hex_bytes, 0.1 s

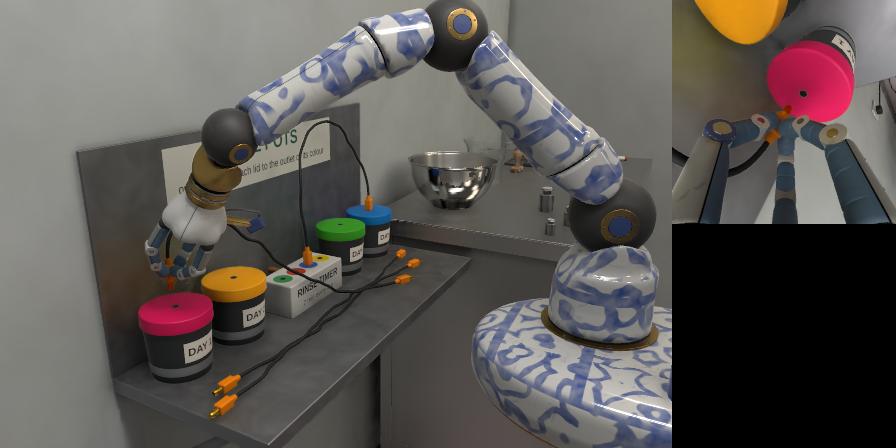R -254 313 809, -46 84 30, -20 23 -95, 4, tips 0 -15 146, 2 1 142, -10 9 146. Base. Camera 484, -1 29 96, 100 2 0

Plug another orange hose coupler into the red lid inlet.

83481B8197F77F6808FFF800800800800800800800800800800800800
